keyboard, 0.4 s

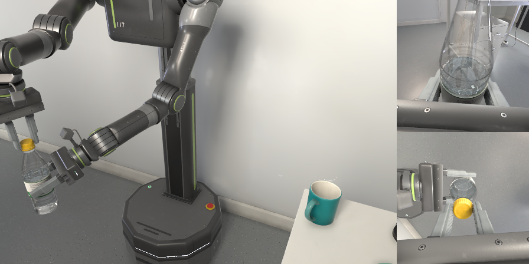R -423 422 682, 0 100 0, -71 0 -70, 31. L -436 555 672, -78 31 -54, -57 0 82, 56. Camera 673, -1 51 86, 100 1 0

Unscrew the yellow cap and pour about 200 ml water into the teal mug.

R> d1 r1 q7 x30 L> x5
